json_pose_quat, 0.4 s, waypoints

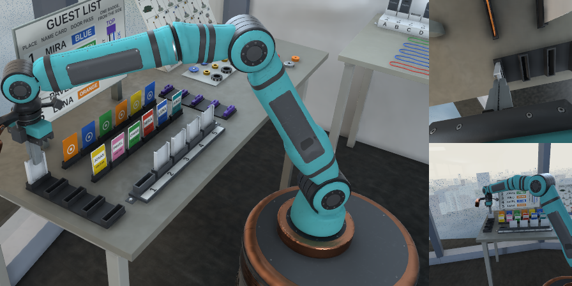R 720 546 861, 0 0 -100, -100 9 0, 0. Camera -102 1331 1666, 32 -76 -57, -91 -42 6
{"arm": {"position": [0.720, 0.546, 0.861], "rotation": [0.002, 0.676, -0.737, -0.001], "gripper": 0.000}}

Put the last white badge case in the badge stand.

{"arm": {"position": [0.683, 0.530, 0.924]}}
